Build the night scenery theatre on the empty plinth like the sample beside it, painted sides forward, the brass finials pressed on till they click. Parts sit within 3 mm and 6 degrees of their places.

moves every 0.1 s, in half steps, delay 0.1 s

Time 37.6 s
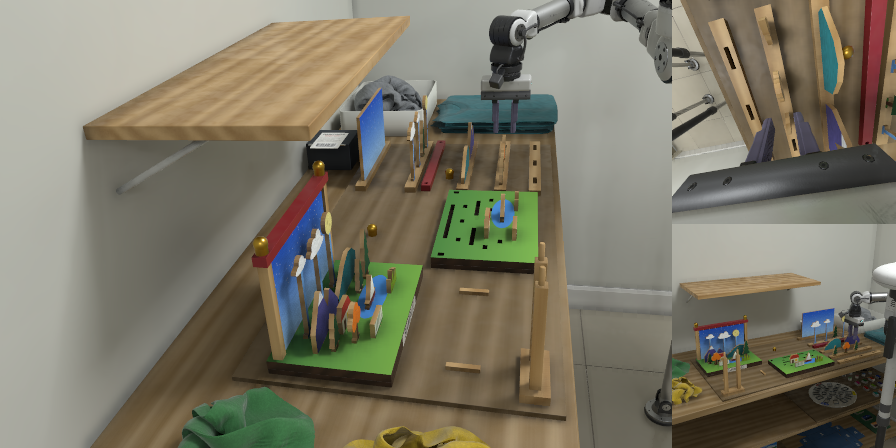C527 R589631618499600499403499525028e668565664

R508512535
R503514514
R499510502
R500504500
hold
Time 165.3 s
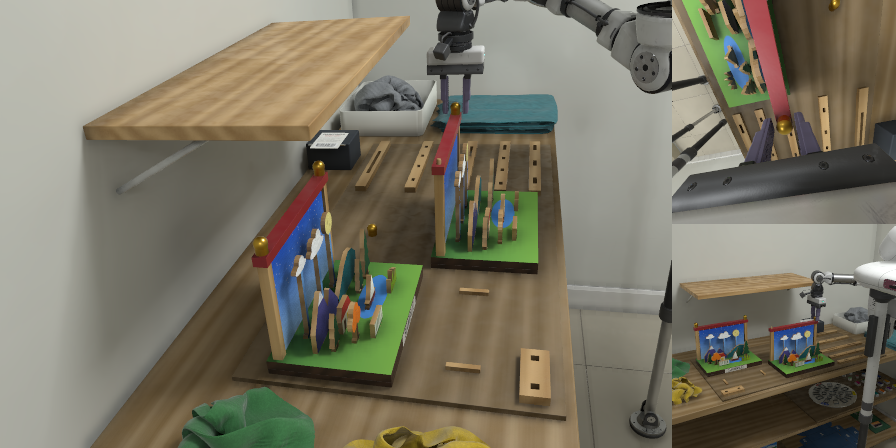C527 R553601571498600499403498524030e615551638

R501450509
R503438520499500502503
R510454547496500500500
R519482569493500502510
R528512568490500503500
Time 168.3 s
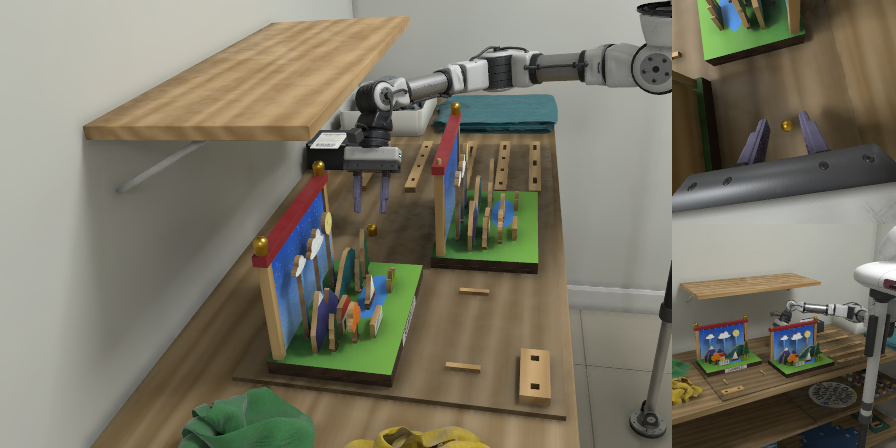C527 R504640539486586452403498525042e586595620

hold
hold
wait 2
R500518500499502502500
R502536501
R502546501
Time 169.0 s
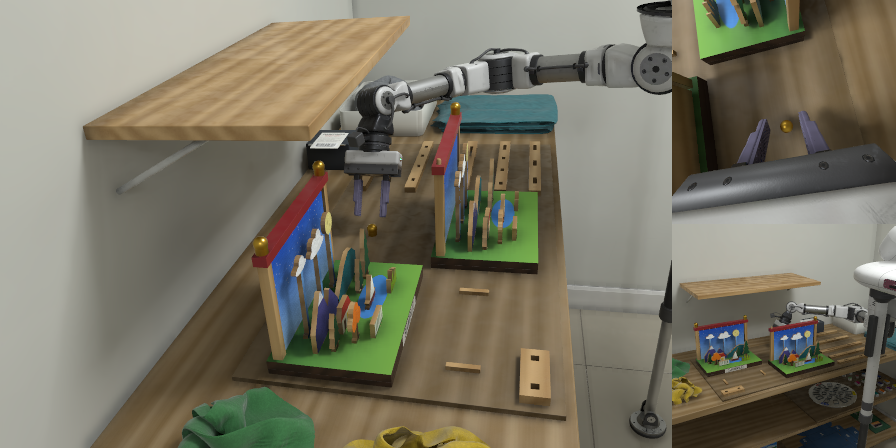C527 R504644539485586452403497526042e587597621

R500544500500500500488
R500530500
R500514500
R500506500
hold
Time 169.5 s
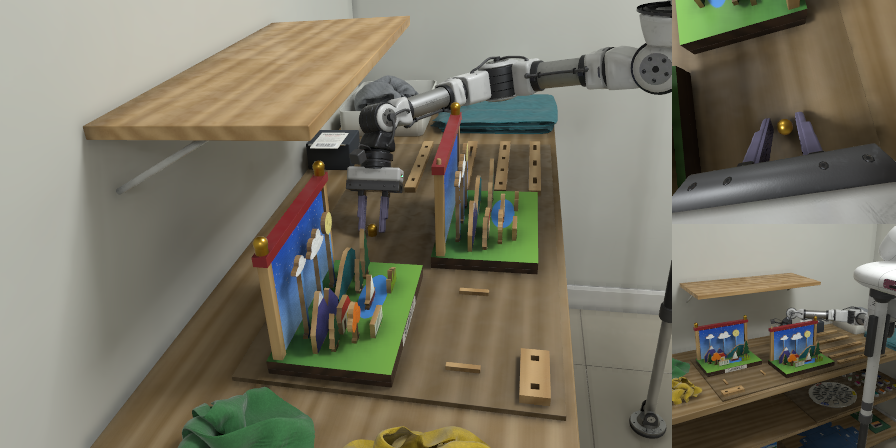C527 R504651539485586452403497526030e587601620

R500500500500500500470
hold
hold
hold
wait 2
R499486502
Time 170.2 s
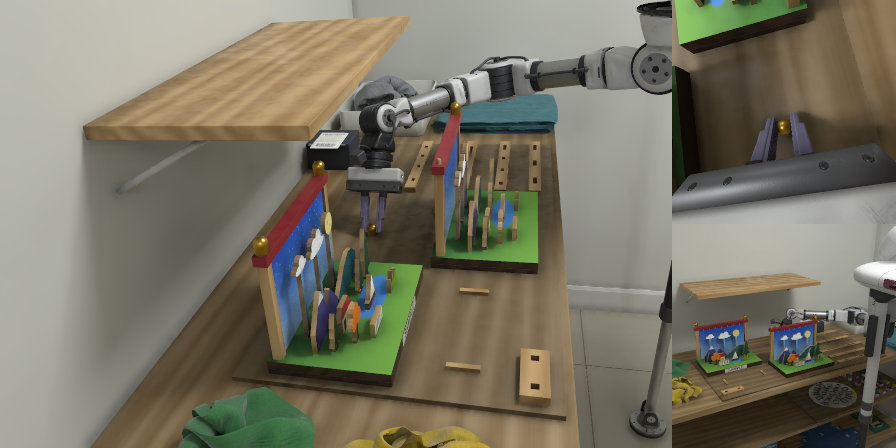C527 R504651539485586452403497526020e587601620

R500468506
R498448529499500502500
R493436553497500503500
R488444577494500511500
R489462592491500518500
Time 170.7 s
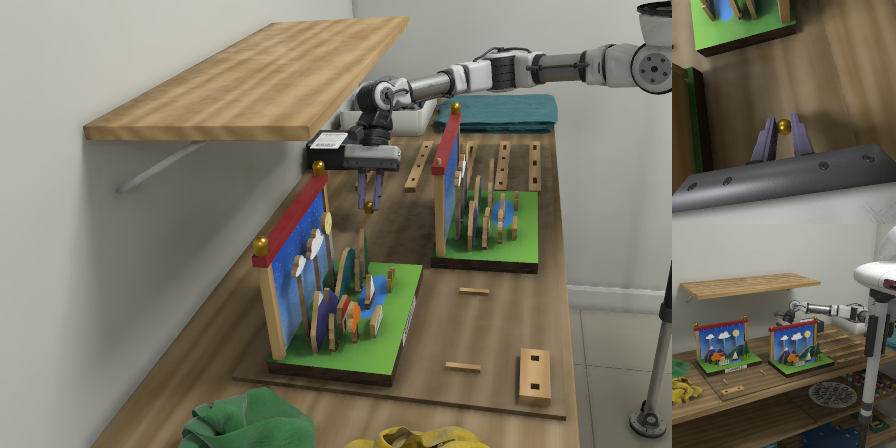C527 R503638550481584450404494526020e591596626

R489472596488500525500
R495470588487500529500
R508462559488500527500
R524454526488500525500
R540442500488500527500
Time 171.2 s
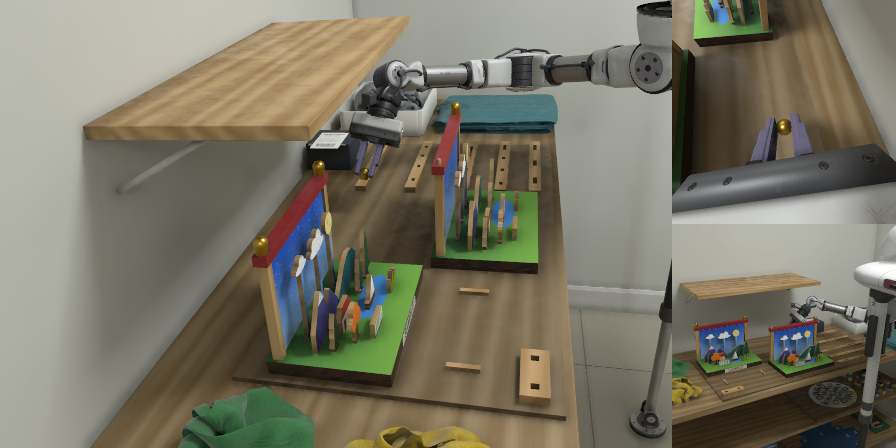C527 R504628568462571441408474528020e608603639

R555432489486500531500
R567424498486500531500e580534530
R572422512488498527500e583536525
R574424519491498518500e571518520
R572426512495500509500e559496520
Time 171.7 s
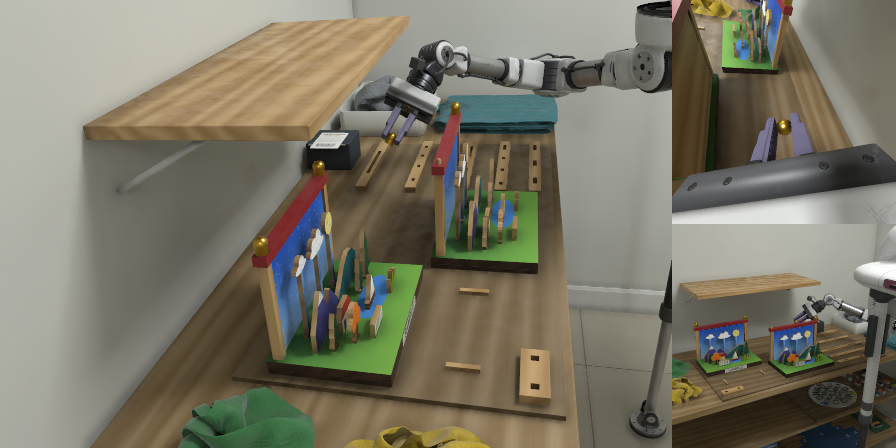C527 R522608570446553434417454531020e629610647

R564430483498500499500e531462520
R553438450504498489500e492438514
R536454422508498479500e456414505
R522470408512500473500e425400489
R513480404514500469500e411398475
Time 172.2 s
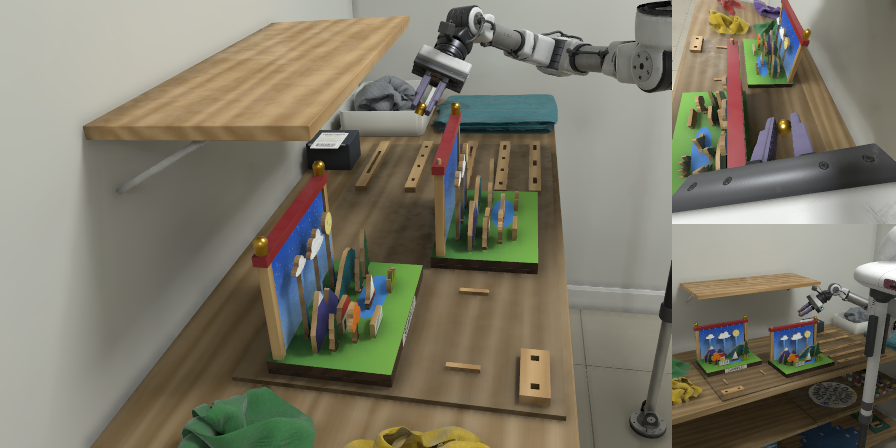C527 R535594555454562437412464529020e625591649

R507486407515500467500e408404461
R505490408515500467500
R505492408515500467500
R502494403514500469500
R500494397512500473500
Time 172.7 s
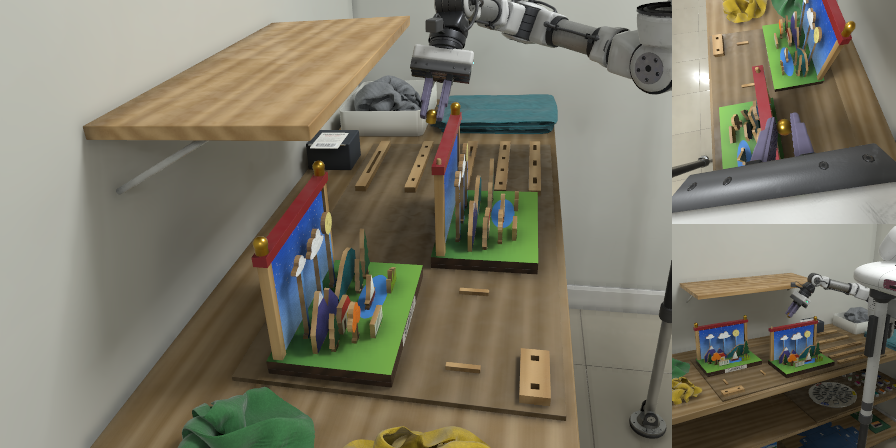C527 R536591529476581447404489526020e599568633

R498494397510500480500
R497496401505500487500
R495500417503500493500
R494506438
R496514466
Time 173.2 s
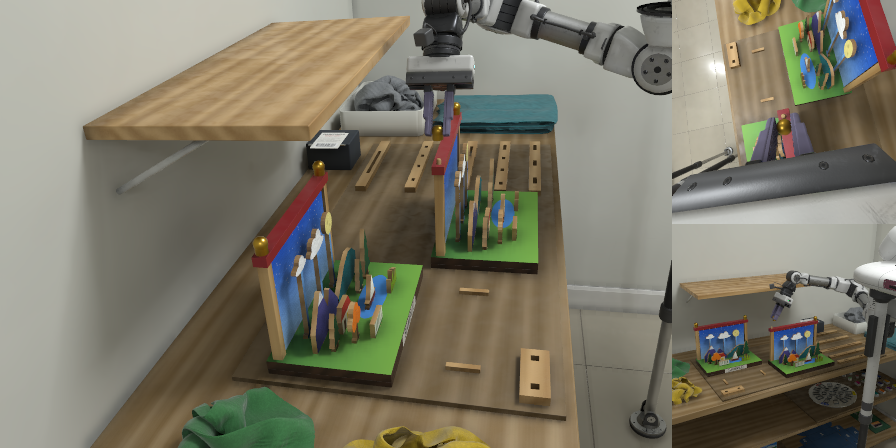C527 R535591505486586452403499526020e583560613

R500518489
R500512500
hold
hold
R502500501
R502502501
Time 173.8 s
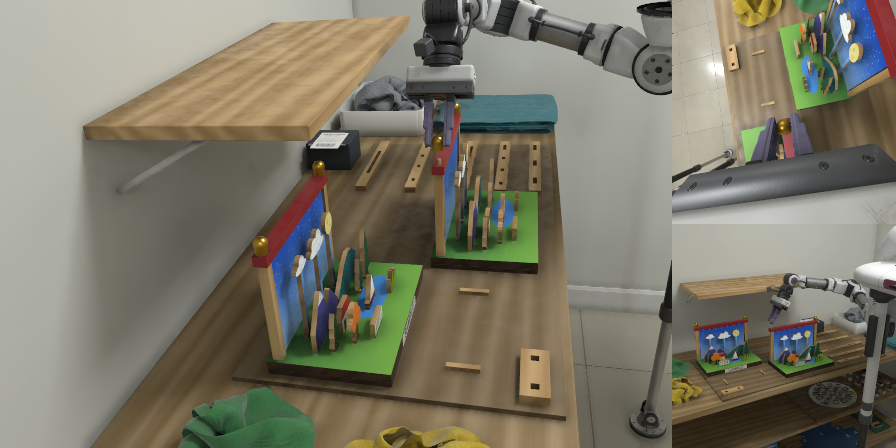C527 R535593503486586451403498526020e583561612

R500506500
R501512498
R501518498
R500518500
R499514502
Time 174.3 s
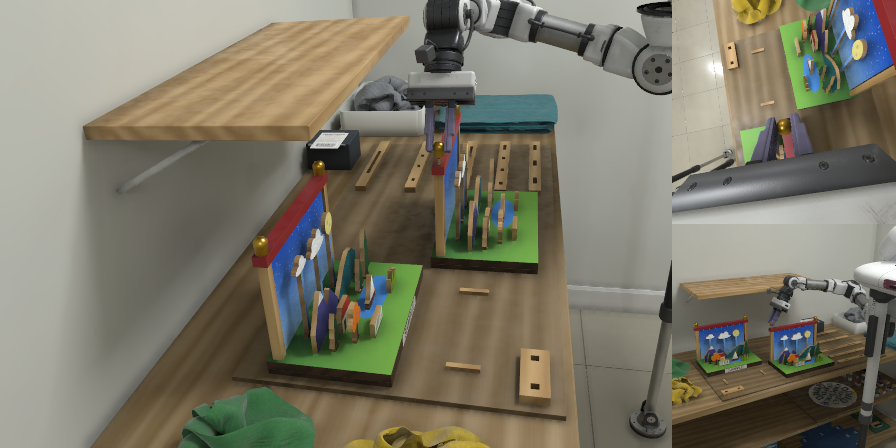C527 R535597503486586451403498526020e583562613

R500510500
R500508500
R502508501
R502506501
R500502500
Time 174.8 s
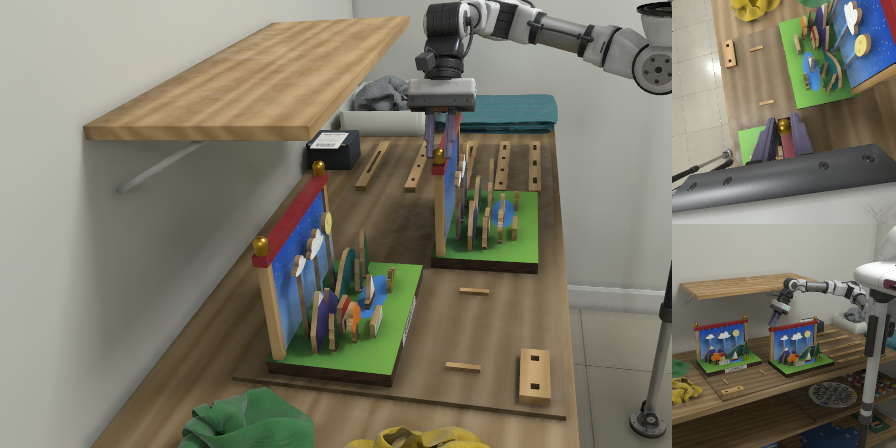C527 R536599503486586451403498526020e582563613

hold
hold
R500504500
R500508500
R501512498
R499518497
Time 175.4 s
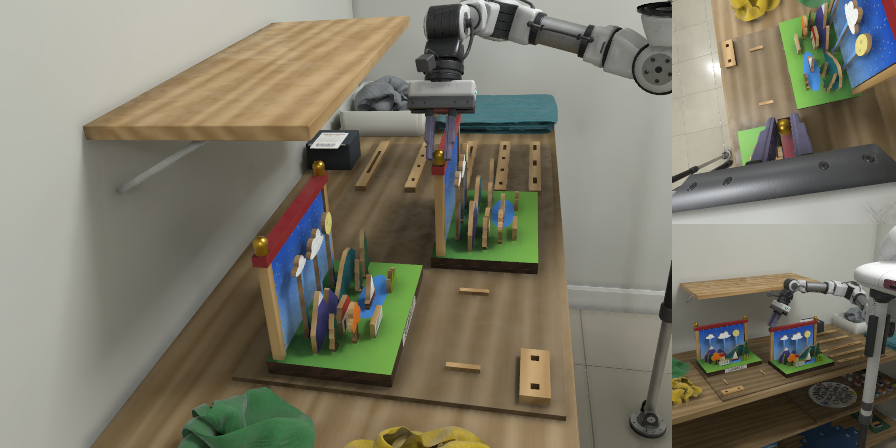C527 R536600503485586451403498526020e582564613

R497526497
R498534495501500498500
hold
R498534499
hold
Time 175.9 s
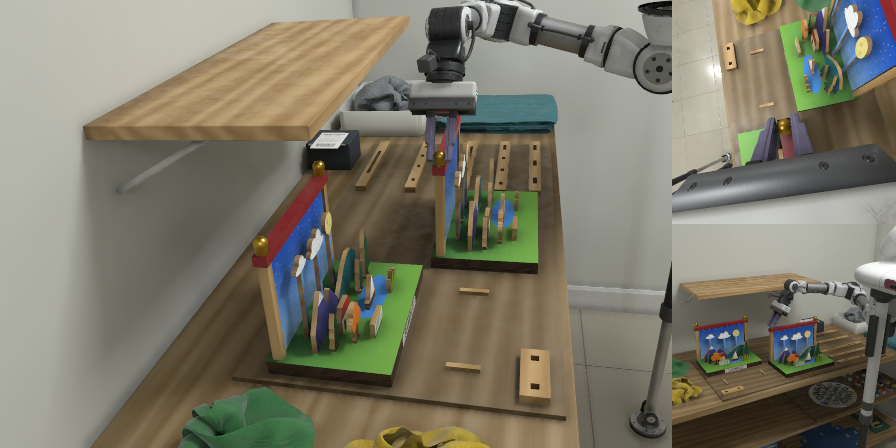C527 R536600502484585449403498526020e582565614

hold
R498520499503500499500
R500506500500500500500
R500502500
R501500498500500500510
R501500498500500500509
hold
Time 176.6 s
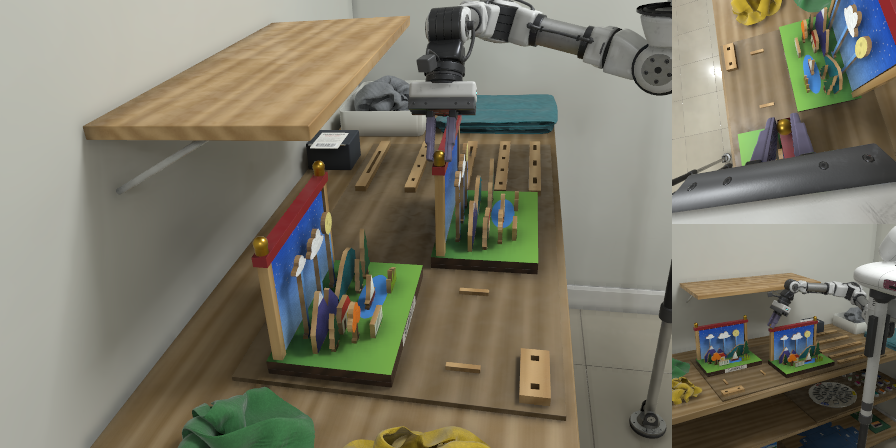C527 R536600502484585449403498526020e583565614

hold
R500498500
R500484500
R500468500500500500525
R511450498
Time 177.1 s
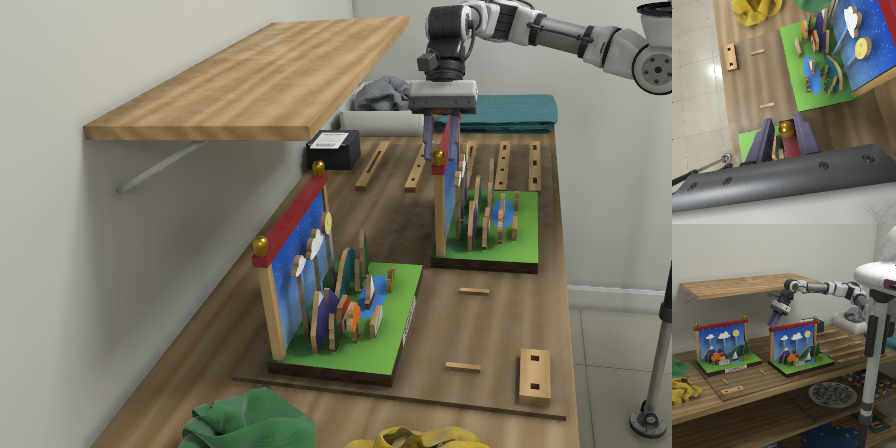C527 R536598502484584449403498526029e583563614

R528438493
R550448487
R562468483
R552486486
R533496491
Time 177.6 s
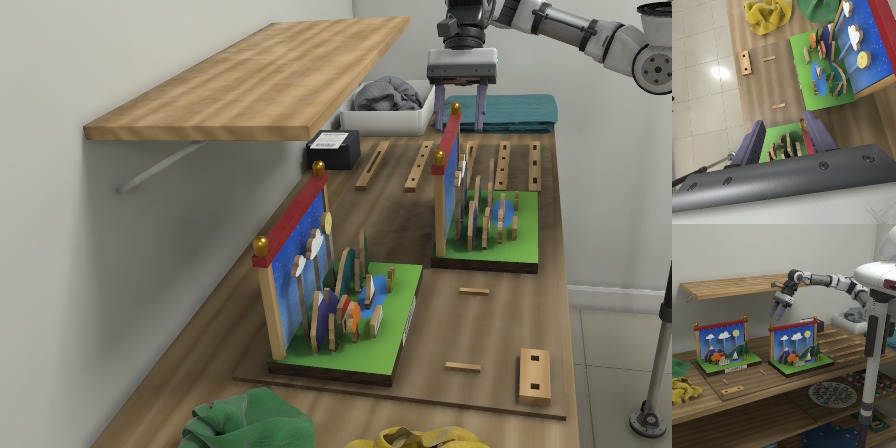C527 R547586499484585449403498526054e586555614

R517500496
hold
hold
hold
hold
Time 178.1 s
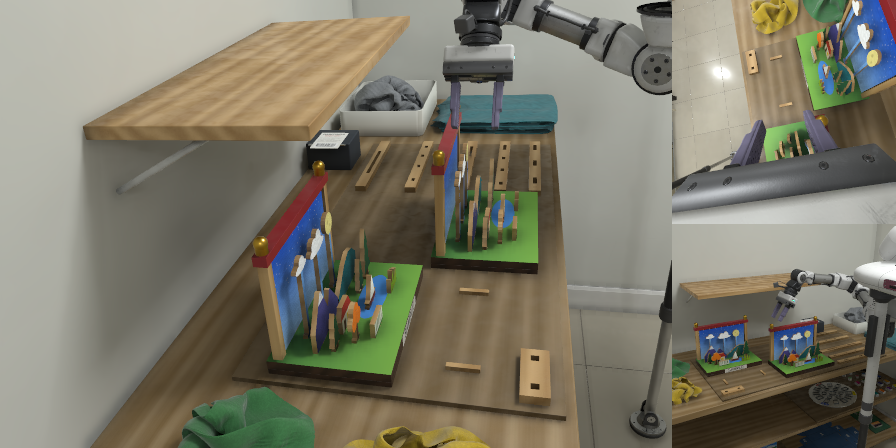C527 R550585499484585449403498526054e586555614

hold
hold
hold
hold
hold
